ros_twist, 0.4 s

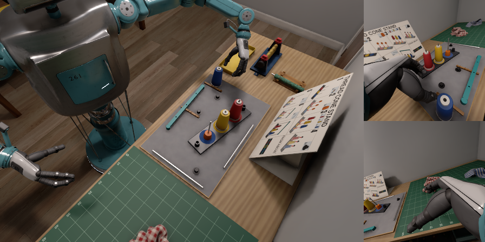R 448 -205 209, 10 86 -50, 99 -12 0, 96, tips 15 -12 123, 21 106 124, 4 106 125. L 402 563 146, -9 -48 -87, -98 18 0, 60, tips 15 -9 125, 21 -85 126, 4 -84 126. Base. Camera 878 -73 860, -44 33 -84, 59 81 1

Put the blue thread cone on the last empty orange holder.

right_twist: {linear: {x: 0.000, y: 0.000, z: 0.000}, angular: {x: 0.00, y: 0.00, z: 0.00}}
right_gripper: {position: 0.096}
right_thumb: {thumb_x: 0.000, thumb_y: 0.000, thumb_z: 0.000}
right_index: {index_x: 0.000, index_y: 0.000, index_z: 0.000}
right_middle: {middle_x: 0.000, middle_y: 0.000, middle_z: 0.000}
left_twist: {linear: {x: -0.066, y: 0.039, z: -0.007}, angular: {x: -0.02, y: -0.02, z: -0.64}}
left_gripper: {position: 0.061}
left_thumb: {thumb_x: 0.000, thumb_y: 0.000, thumb_z: 0.000}
left_index: {index_x: 0.000, index_y: 0.000, index_z: 0.000}
left_middle: {middle_x: 0.000, middle_y: 0.000, middle_z: 0.000}
cmd_vel: {linear: {x: 0.000, y: 0.000}, angular: {z: 0.000}}
